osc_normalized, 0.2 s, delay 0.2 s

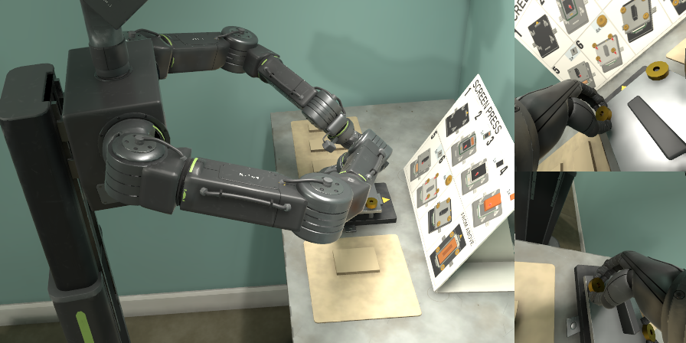R 456 -1 56, 0 0 -100, -66 75 0, 20, tips 12 22 104, 20 55 105, 5 55 105, -8 34 54, -18 33 48. L 571 90 55, 0 1 -100, -99 16 0, 20, tips 12 -22 104, 20 -54 105, 5 -54 105, -8 -34 53, -18 -33 48. Base. Camera 143 -1103 992, 12 80 -59, 98 -19 -7

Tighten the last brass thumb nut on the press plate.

[0.004, 0.000, -0.001, -0.001, -0.004, -0.540, 0.90, 0.000, 0.000, 0.000, 0.000, 0.000, 0.000, 0.000, 0.000, 0.000, 0.000, 0.000, -0.007, -0.002, 0.001, -0.007, -0.003, 0.002, -0.008, 0.005, 0.006, -0.532, 0.88, 0.000, 0.000, 0.000, 0.000, 0.000, 0.000, 0.000, 0.000, 0.000, 0.000, 0.001, -0.007, -0.002, 0.000, -0.008, 0.000, 0.000, 0.000]
